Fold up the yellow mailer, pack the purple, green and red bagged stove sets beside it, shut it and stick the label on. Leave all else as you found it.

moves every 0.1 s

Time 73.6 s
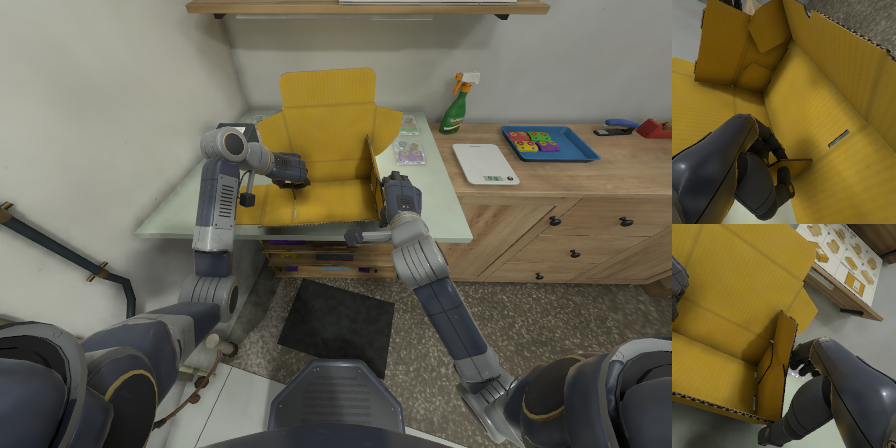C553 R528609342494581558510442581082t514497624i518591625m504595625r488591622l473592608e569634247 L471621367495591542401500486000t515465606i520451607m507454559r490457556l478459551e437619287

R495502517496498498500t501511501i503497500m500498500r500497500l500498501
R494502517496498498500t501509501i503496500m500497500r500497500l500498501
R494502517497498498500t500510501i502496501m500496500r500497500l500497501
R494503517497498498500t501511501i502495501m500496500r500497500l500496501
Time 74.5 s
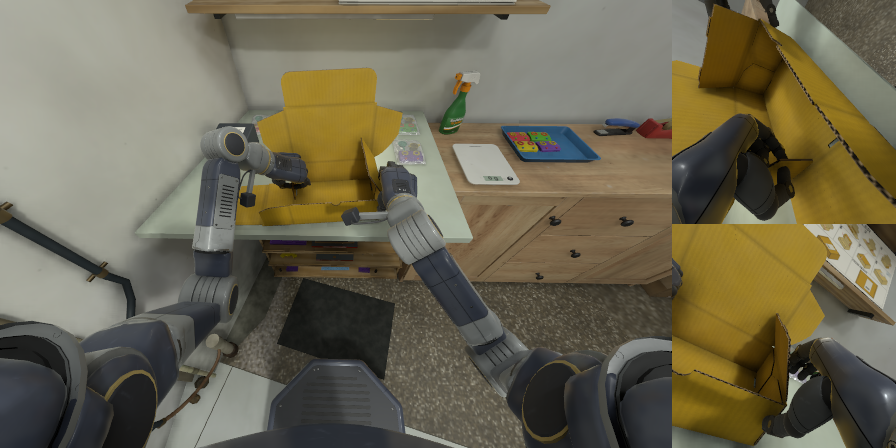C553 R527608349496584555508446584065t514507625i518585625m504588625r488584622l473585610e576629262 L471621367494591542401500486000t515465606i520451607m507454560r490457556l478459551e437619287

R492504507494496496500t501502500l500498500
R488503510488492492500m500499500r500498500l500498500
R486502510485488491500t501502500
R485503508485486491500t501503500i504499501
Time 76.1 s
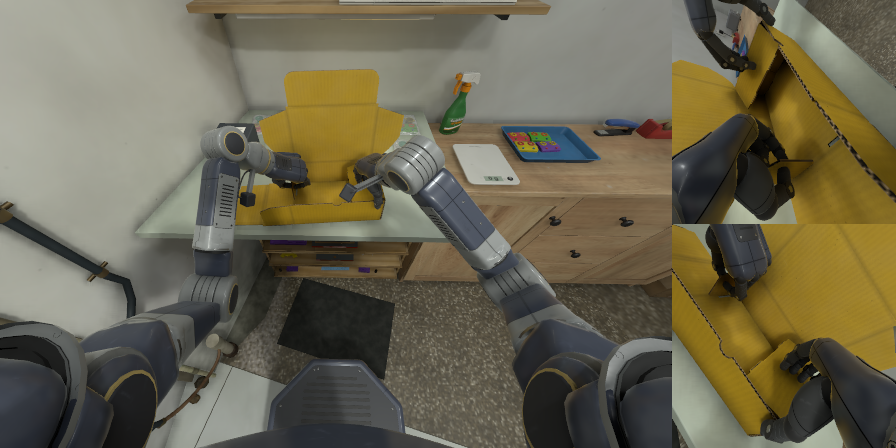C553 R520610352512598518457489589069t515502624i521584625m504587625r487581621l473582610e582608290 L471621367494591542401500486000t515465606i520452607m507454560r490457556l478459551e437619287

R497522503489488493500
R499520503491491495500
hold
hold
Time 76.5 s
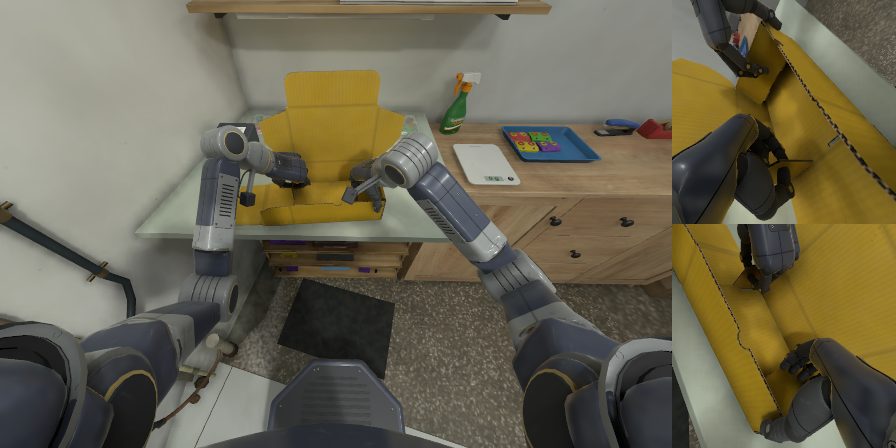C553 R519614351516598512448498585069t516502624i521584625m504587625r488582621l473582610e582606292 L471620367494591541401500486000t515465606i520452607m507454560r490457556l478459551e437619287

hold
R506506502499490498500
R510507500500480497500
R513506501501477497500
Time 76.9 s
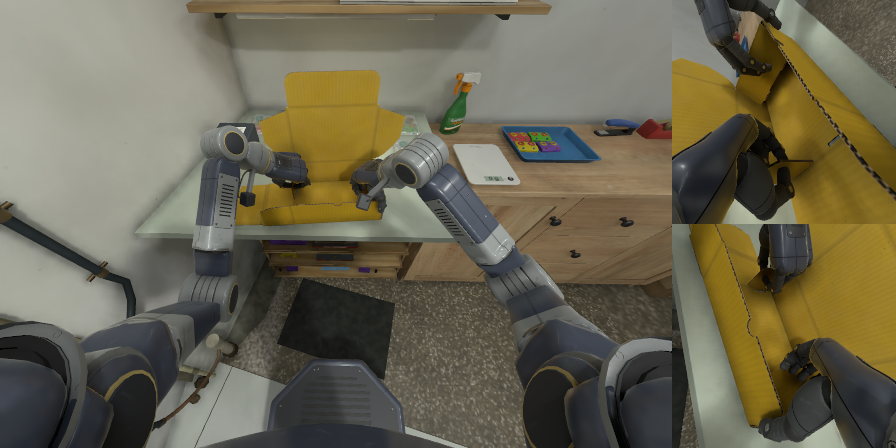C553 R521615351516597517433499574069t518503624i521584625m504587625r488583622l473582610e584607289 L471620367494591541401500486000t515465606i520452607m507454560r490457556l478459551e438619287

R513506503502476497500
R513506506504476497500r499500500e516499488
R512506509505477497500
R511505511505477497500t499499500i500506500m500503500r499508500l500507499
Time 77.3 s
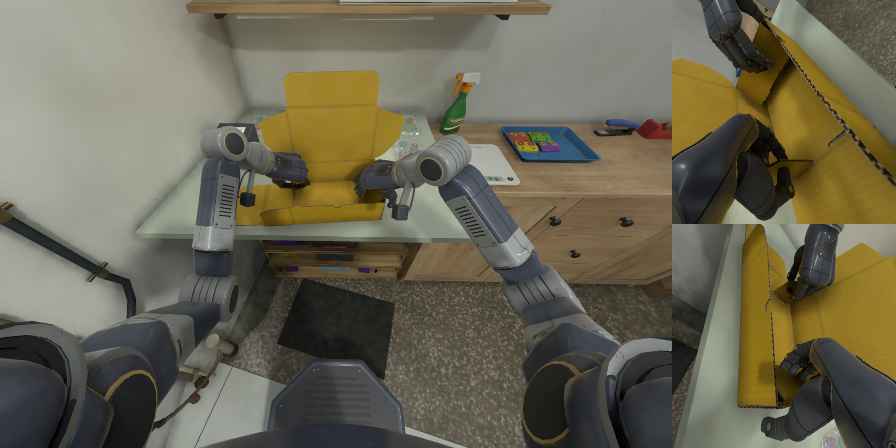C553 R525616352513595529411498546066t515505624i521585625m504587625r488585621l473583610e591607284 L471621367494591541401500486000t515465606i520452607m507454560r490457556l478459551e437619287

R510504513506477498500t500497500i500508500m500505500r499510500l500509499
R507503513505481499500i500506500r500510500
Rm500502500r500503500
Rm500501500r500499500l500503499
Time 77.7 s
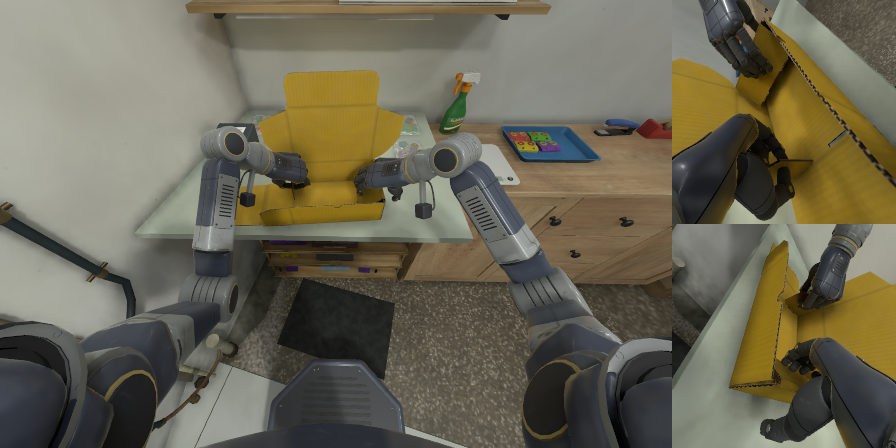C553 R527617356507593537403497526076t515502624i521593625m504592625r487595622l472592608e593607283 L471621367494591541401500486000t515465606i520452607m507454560r490457556l478459551e437619287

R500501503500500499500
Rr500498500l500502499
Rm499500500
R499501502 L499501502500500500500
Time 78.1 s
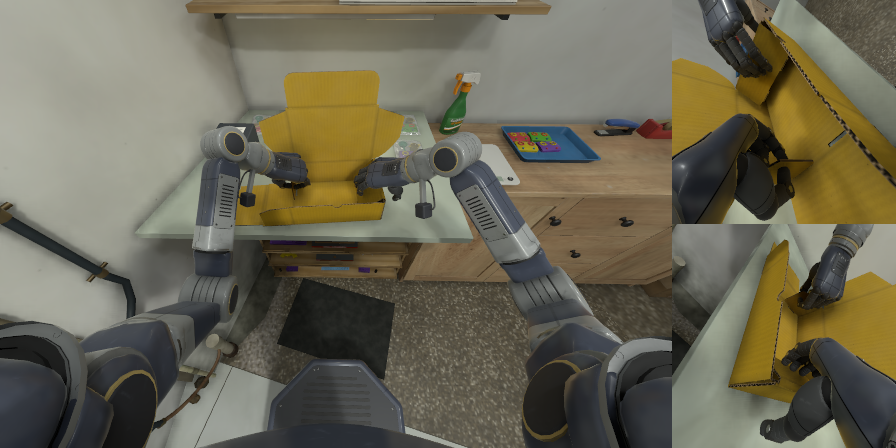C553 R527616356507593537403497525077t515502624i521593625m504593625r487593622l472594607e593606283 L471621366494591541401499486000t515465606i520451607m507454560r490457556l478459551e437619287

hold
Rm500499500
Rl500499500 L500503498
Ri500498500
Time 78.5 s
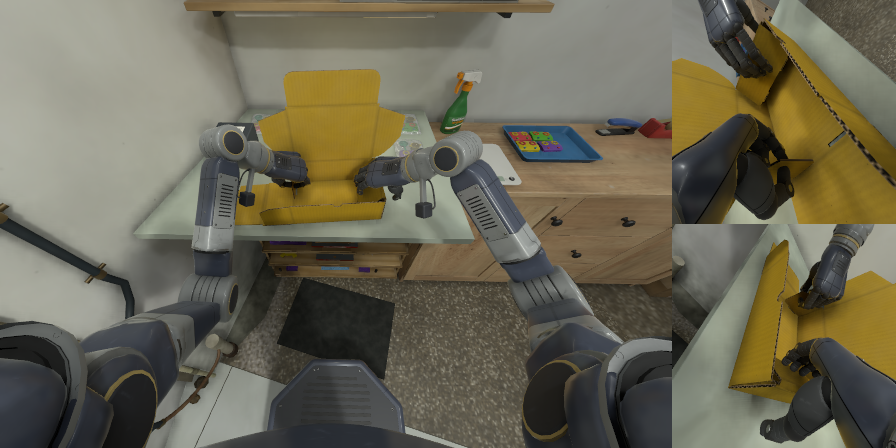C553 R527616355507593537403497526077t515502624i521593625m503593625r487592622l472593607e593606282 L471620366494591542401500486000t515464607i519451608m507454561r490457556l478459551e438619285

Rl500501500
R500501500500499500500i500498500l500501500 L500504499
R502502503502493500500m501499500 L499514499498500500500
R504502506505486500500i500498500 L499523498497500499500
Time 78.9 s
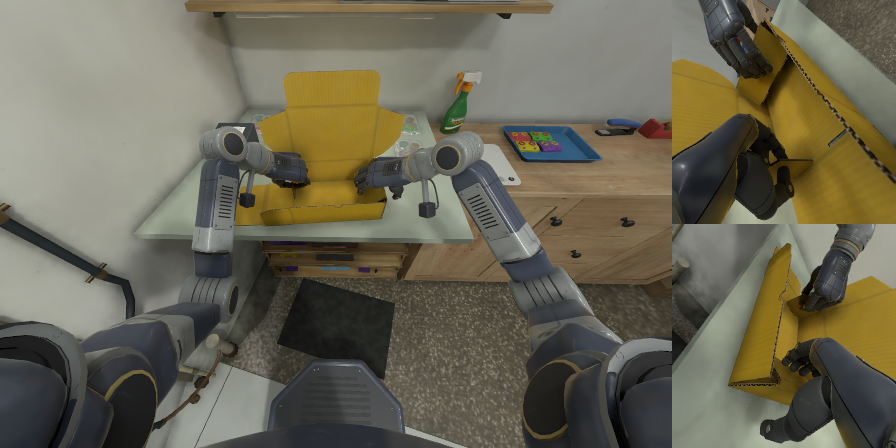C553 R528617357504592540402497518076t515502624i521593625m504592625r487592622l472594607e593606282 L471620366495590543401501486000t515465606i519451608m507454561r490457556l478459551e437620286

R504502510507481500500 L499524498
R504502514507480500500i500497500 L500524498495501500500
R502501512505487499500
Ri500496501
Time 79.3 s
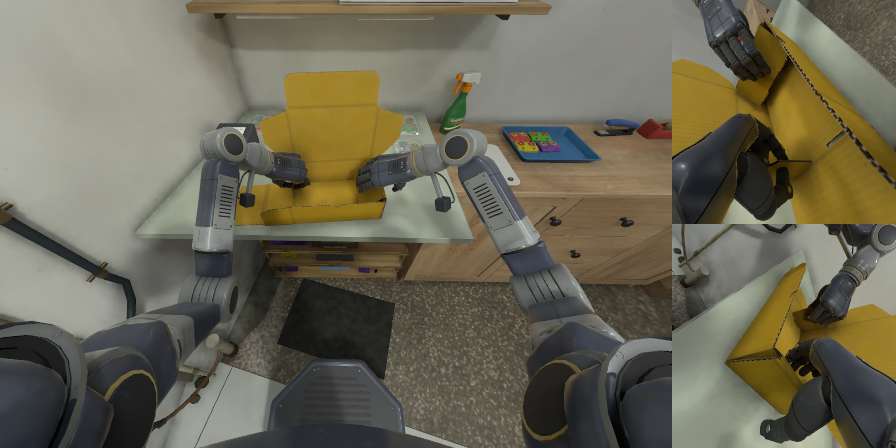C553 R528617361495588547400496496076t515502624i521593625m504592625r487592622l472594607e593605284 L471621367495591542401501486000t514465606i520451608m507454560r490457556l478459551e437619286

R500501502
Ri500495501
hold
hold
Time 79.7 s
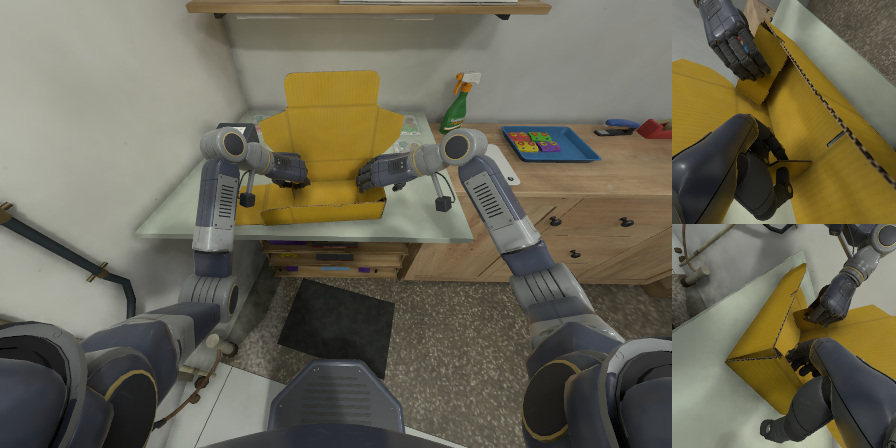C553 R528617361495588547400496496076t515502624i521593625m504592625r487592622l472594607e593605284 L471621367495591542401501486000t514465606i520451608m507454560r490457556l478459551e437619286

R499503505504501498500t500505500i500497500m500497500r500496500l500493502 L500522499
R499505508508501496500t500506500i500499500m500495500r500495500l500490502 L500520499
R499506509510502495500t500506500m500495500r500495500 L500518499
R499506509510502494500t500506500i500499500m500495500r500495500l500495500 L500517499
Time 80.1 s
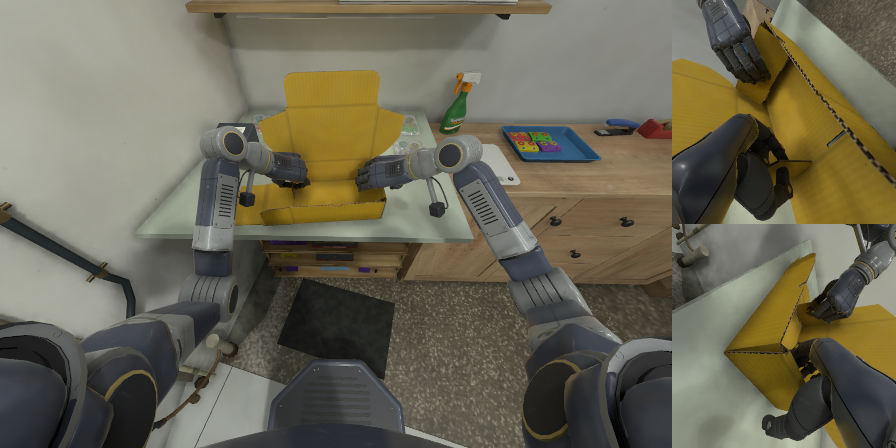C553 R528618364500582557400502498068t515508624i521594625m504588625r487587622l472584609e593607283 L471621366495591541401501486000t514465606i520451608m507454560r490457556l478459551e437619286

R499505509511502494500t500505500m499500500r500495500l500496500
R499505509511502494500t500505500r500495500l500496500
R499506509510502495500t500504500m500501500r500495500l500495500
R499505508509501495500t500504500r500495500l500496500
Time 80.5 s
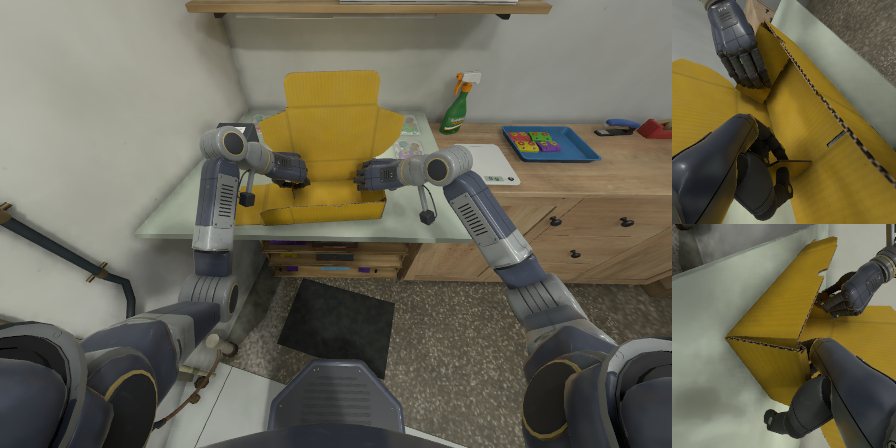C553 R528619368508572569401510501063t515514624i521594625m504588625r487581622l472578609e592609281 L471621366495591541401501486000t514465606i520451608m507454560r490457556l478459551e437619286

R500503505506501497500t500504500r500495500l500496500
Ri500498501r500495500l500495500
Rt499503500r500495500
Rt499503500r500501500l500495500
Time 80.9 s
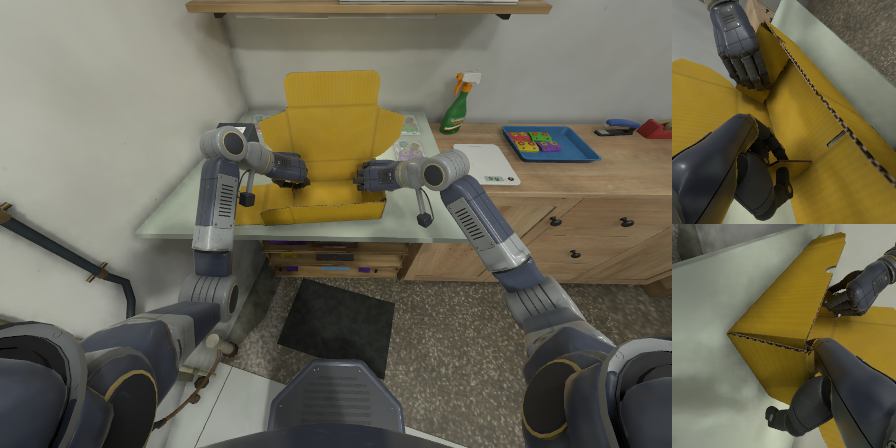C553 R528620369509569572401512502059t515518624i521595625m504588625r487577622l472573609e592610280 L471621366495591541401501486000t514465606i520451608m507454560r490457556l478459551e437619286

Rt500503500i500499500r500501500l500495500
Rt500503500l500495500
Rt500503500l500495500
Rl500494500
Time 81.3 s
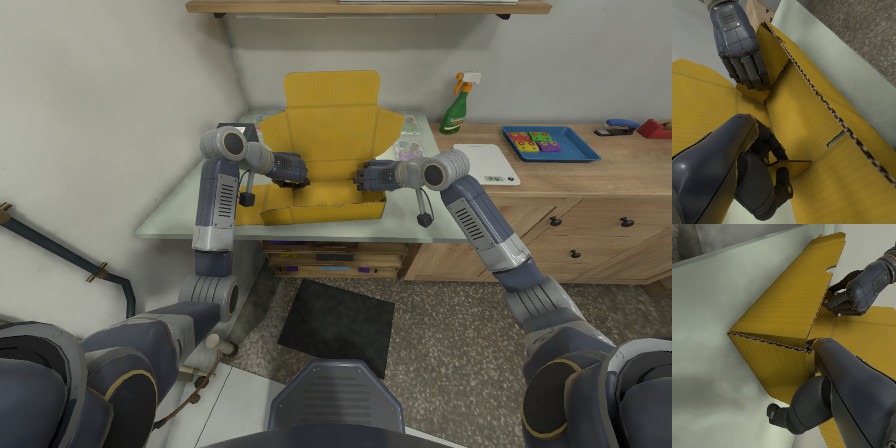C553 R528620369510569572401512502056t515521624i521595625m504589625r487578622l472566609e592610280 L471621366495591541401501486000t514465606i520451608m507454560r490457556l478459551e437619286

Rt500502500l500494500
Rt500502500l501494500
Rt500502500l501499500
Rt500502500
Rt500505499i500494501m500498500r500507500l500525499
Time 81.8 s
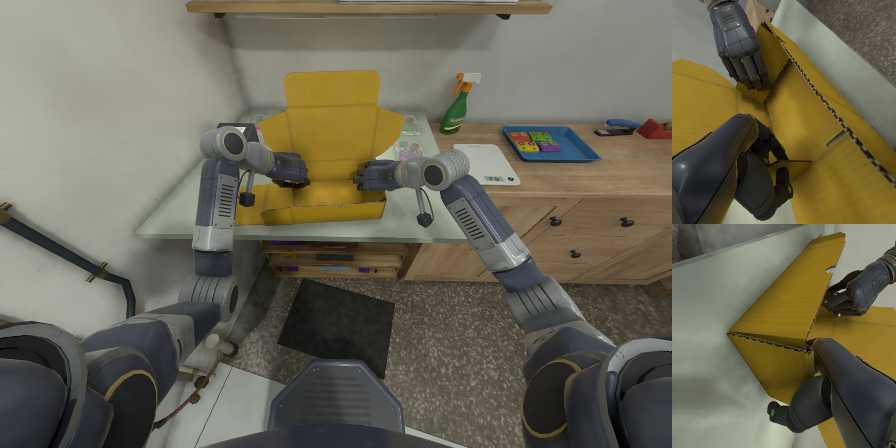C553 R528619369510569572401512502054t515523624i521595625m504589625r487578622l472563610e592610280 L471621366495591541401501486000t514465606i520451608m507454560r490457556l478459551e438619286

R500502501
Rt500504499i500493501m500497500r500505500
R500501501r501500500l501504499
Rm500498500r500499500
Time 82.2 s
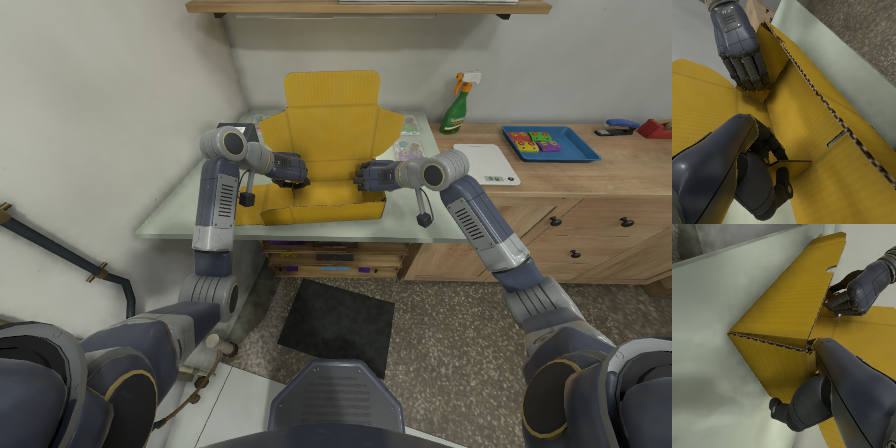C553 R528620369510569572401512502047t515528623i521592626m504586625r487585622l472586609e592610280 L471621366495591541401501486000t514465606i520451608m507454560r490457556l478459551e437619286

hold
Rr500499500
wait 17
R502500501
R505500501e505497499
